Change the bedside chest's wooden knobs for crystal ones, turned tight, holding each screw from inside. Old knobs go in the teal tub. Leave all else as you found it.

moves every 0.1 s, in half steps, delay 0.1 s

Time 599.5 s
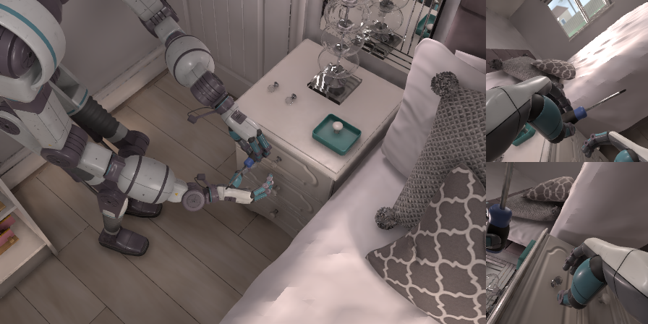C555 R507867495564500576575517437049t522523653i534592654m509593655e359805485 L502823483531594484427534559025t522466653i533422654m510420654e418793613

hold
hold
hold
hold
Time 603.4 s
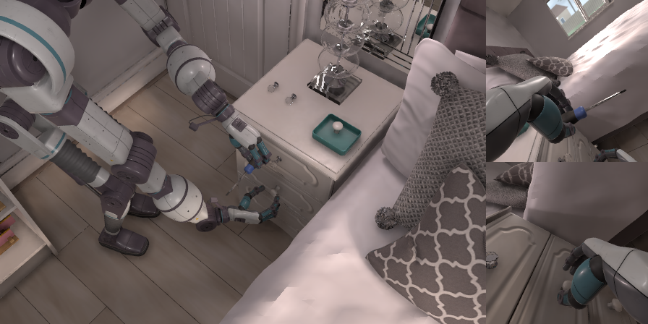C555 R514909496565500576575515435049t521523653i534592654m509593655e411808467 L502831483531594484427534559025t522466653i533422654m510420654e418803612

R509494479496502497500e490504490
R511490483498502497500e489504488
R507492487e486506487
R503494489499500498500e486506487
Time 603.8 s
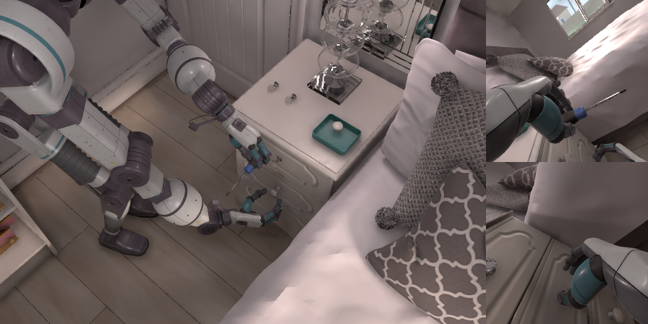C555 R516908492566501575575513435049t521523653i534592654m509593655e409809464 L502832483531594484427534559025t522466653i533422654m510420654e418803612

R500496496e486506487
R497496502502500499500e485506485
R492500507e483506486
R490502510503500501500e483506486
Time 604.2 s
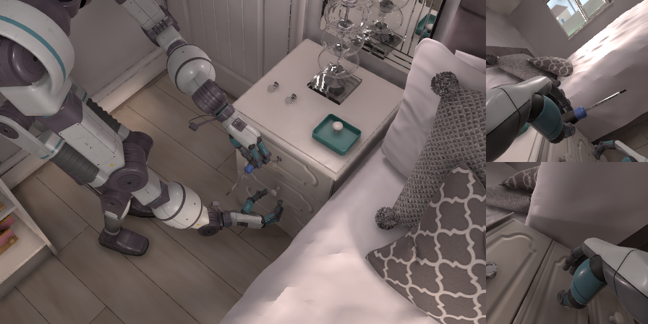C555 R516907492566500575575513435049t521523653i534592654m509593655e406811462 L502832483531594484427534559025t522466653i533422654m510420654e418803612

R485504510504500503500e483504486
R484506513505498504500e487502489
R484508513e488504491
R485508510502498503500e491504491
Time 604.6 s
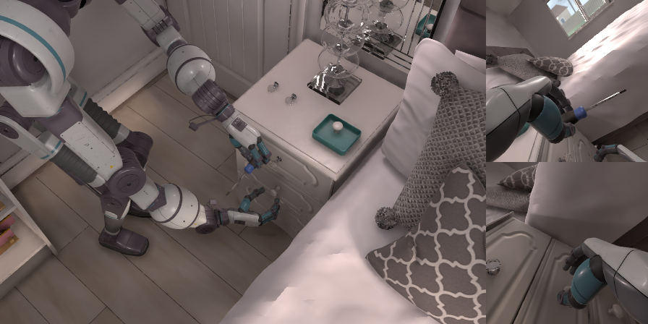C555 R513908494565499576575516436049t521523653i534592654m509593655e403812459 L502831483531594484427534559025t522466653i533422654m510420654e418803612

R489506509e492502493
R494502506e495500496
Re496500497
Lt503461485
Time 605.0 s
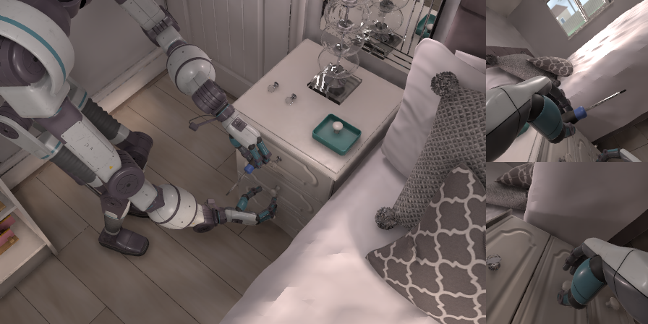C555 R511909496565500576575517436049t521523653i534592654m509593655e402812458 L502832483531594484427534559025t522466653i533422654m510420654e418803612

hold
hold
L500502500
Re487506489 L497506499e489510492
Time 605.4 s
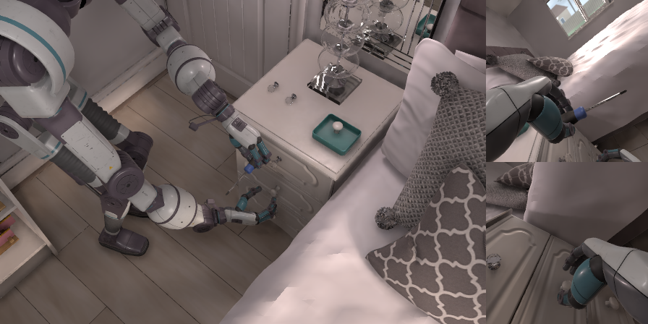C555 R511909496565500576575517436049t521523653i534592654m509593655e402812458 L502832483531594484427534559025t521466653i533423654m510420654e418803612

R500498500e474516478 L497510499e477520488
Re463524470 L497514499e473526485
Re459528468 L499518498e476530486
R502498499e458534466 L498526501e476536486
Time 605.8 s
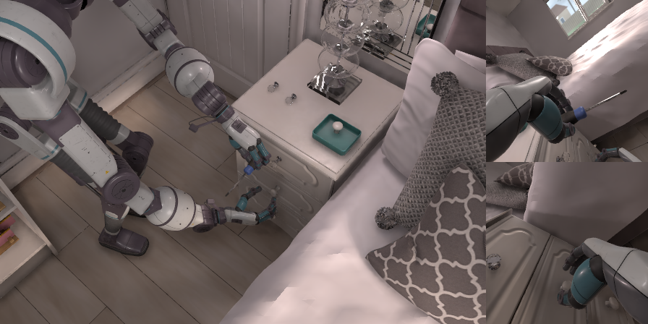C555 R511909496565500576575517436049t521523653i534592654m509593655e395817453 L501834483531594484427534559025t521466653i533423654m510420654e413809609

Re456536465 L498528501e478540485
Re457538467 L500530500e480542484
Re458540470 L500534500e480544484
Re458542473 L500538500e481546486
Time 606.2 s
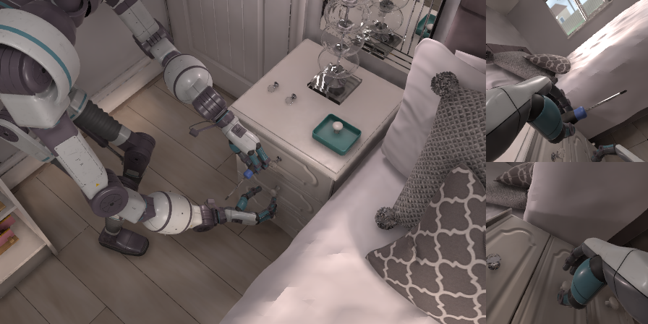C555 R511909496565500576575517436049t521523653i534592654m509593655e386825446 L501841484531594484427534559025t521466653i533423654m510420654e408817607

Re459542475 L499540498e482548485
Re462542477 L500540500e482548485
Re464542481 L500542500e481548486
Re466540484 L500544500e482548485
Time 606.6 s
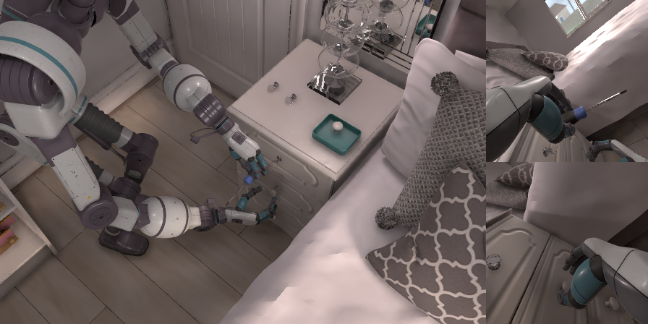C555 R511909496565500576575517436049t521523653i534592654m509593655e377834441 L501850484531594484427534559025t521466653i533423654m510420654e404828604

Re469540485 L500544500e482546485
Re470540487 L502542499e483546486
Re469540490 L500542500e485546485
Re473538492 L500540500e485544485
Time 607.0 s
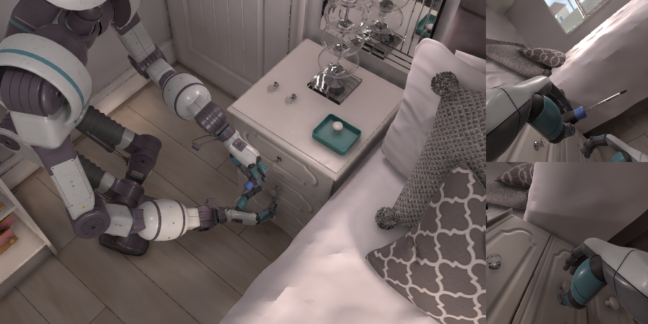C555 R511909496565500576575517436049t521523653i534592654m509593655e371843439 L501859483531594484427534559025t521466653i533423654m510420654e401838601

R500500500e476534495 L500536500e486540487
Re479530496 L500532500e486536487
R498502501e482528496 L500528500e486532487
Re485524497 L502524499e489528488
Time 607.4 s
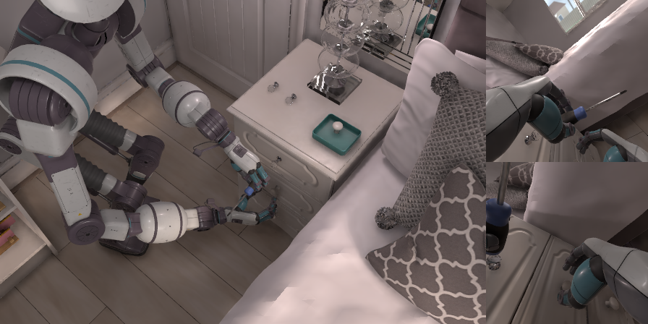C555 R511909496565500576575517436049t521523653i534592654m509593655e366849438 L501867484531594484427534559025t521466653i533423654m510420654e398846598

Re487520498 L502520499e489524488
R500502500 L500516500e489518488
L500510500e488514491
R498502501501500502500 Le490508490
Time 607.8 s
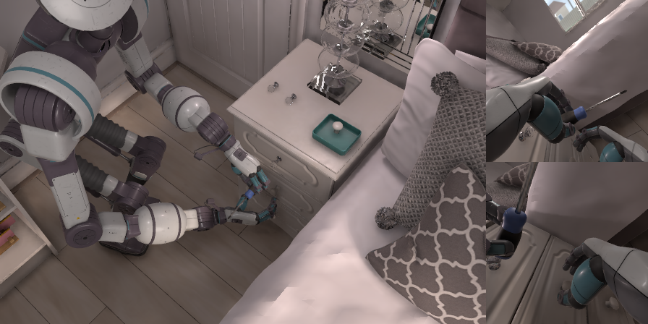C555 R511909496565500576575517436049t521523653i534592654m509593655e364853438 L502871484531594484427534559025t521466653i533423654m510420654e396850596

L499502498
R500500500
hold
hold
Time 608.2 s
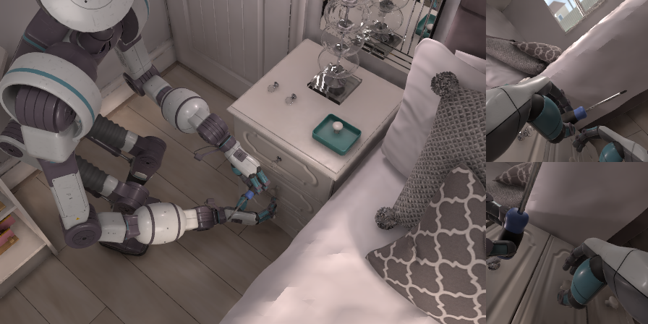C555 R511909496565500576575518436049t521523653i534592654m509593655e364853438 L502871483531594484427534559025t521466653i533423654m510420654e395850595

R501504502
R514522513499500498500
R527538524
R534532532
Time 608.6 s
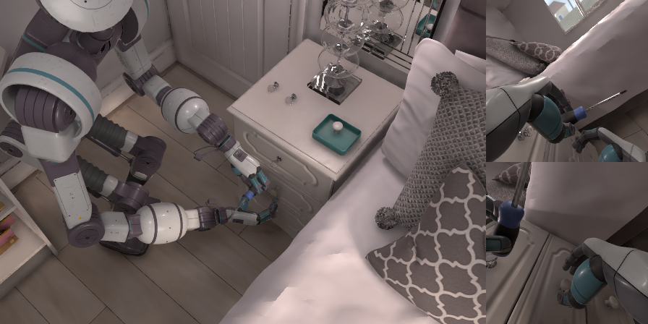C555 R515914499565500576575517436049t521523653i534592654m509593655e369854440 L502871483531594484427534559025t521466653i533423654m510420654e395850595

R530516534
R517502523
hold
hold
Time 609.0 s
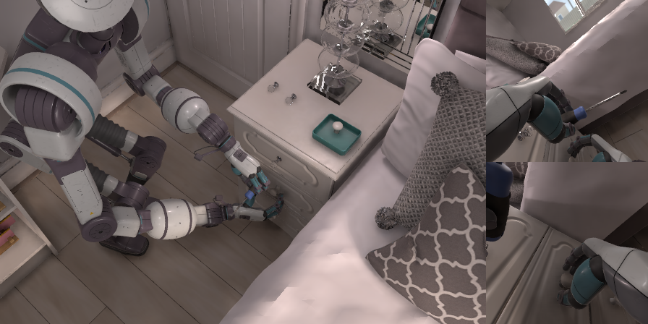C555 R518915503565500576575517436049t521523653i534592654m509593655e374854444 L502871483531594484427534559025t521466653i533423654m510420654e395850595

hold
Rt500501500i500499500m500498500
R502500499501500502500t500505500i500496500m500495500
Rm500495500
Rt500504500i500496500m500495500
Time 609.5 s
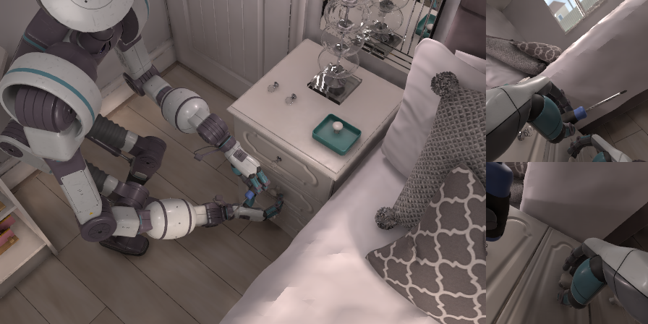C555 R518915503565500576575518436043t522526653i534589654m509589655e374854444 L502871483531594484427534559025t521466653i533423654m510420654e395850595

Rt500504500i500496500m500495500
Ri500496500m500495500
Rt500504500i500496500m500495500
Rt500504500i500496500m500495500
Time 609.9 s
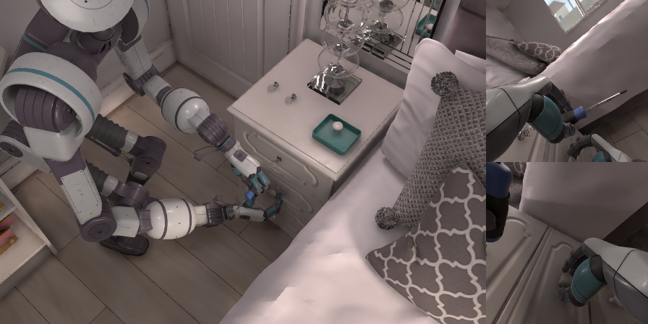C555 R518915503565500576575518436033t522530653i534584654m509583655e374854444 L502871483531594484427534559025t521466653i533423654m510420654e395850595

R498502501499500498500t500504500i500496500m500494500
Rt500504500i500496500m500499499
R500500500t499500500i500496500m500500499
Rt500506498i499498499m500495498
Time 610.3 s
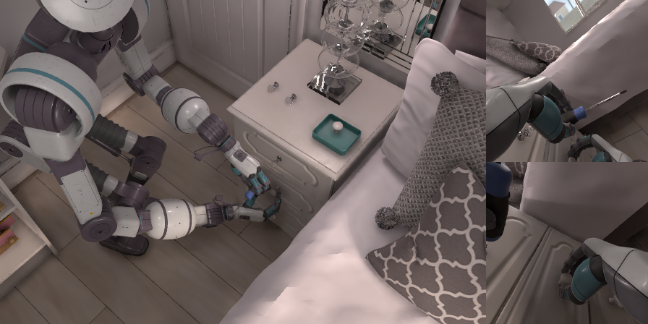C555 R518915503565500576575517436026t522534653i534580655m509580655e374854444 L502871483531594484427534559025t521466653i533423654m510420654e395850595

Rt501520494i499492497m499488496
Rt503527491i498489496m499485494
Rm499486495
Rt502525492
hold
R495500496
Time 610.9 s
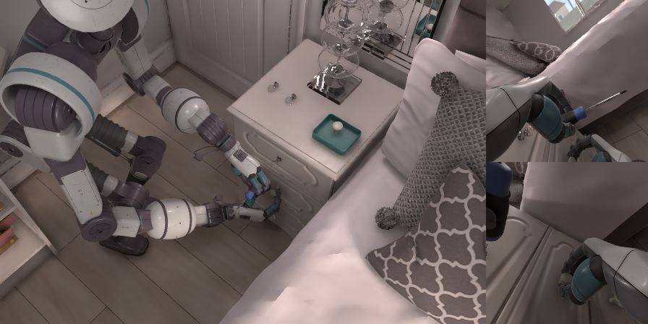C555 R518915503565500576575517436023t522536653i533579654m509578655e374854444 L502871483531594484427534559025t521466653i533423654m510420654e395850595

R493500492
R491500489t503526491i499488496m499485494
R488500486t503530490i498486496m499484493
R485500481t503533487i498485495m499482492
R480500477t504535487i498484495m500481492
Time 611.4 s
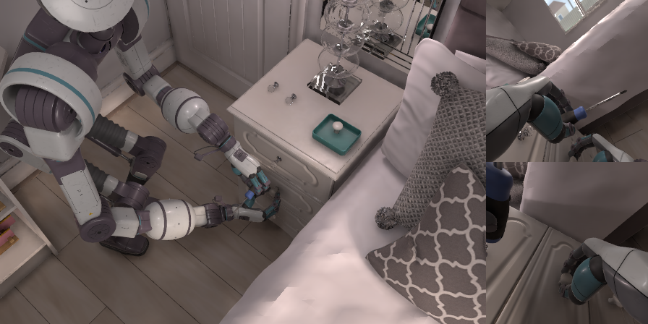C555 R517915501565500576575517436022t522536653i534579654m508578655e373854443 L502871483531594484427534559025t521466653i533423654m510420654e395850595

R477500471
R474500469
R470500462
R465498458
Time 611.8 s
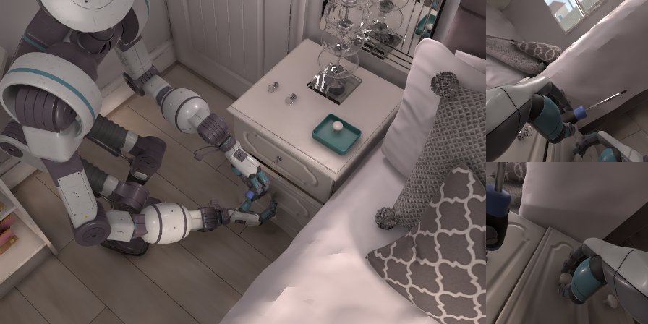C555 R512915496565500576575518436022t523537653i535579654m510578655e368853438 L502871483531594484427534559025t521466653i533423654m510420654e395850595

R461498451
R457498446
R455498443
R451498440
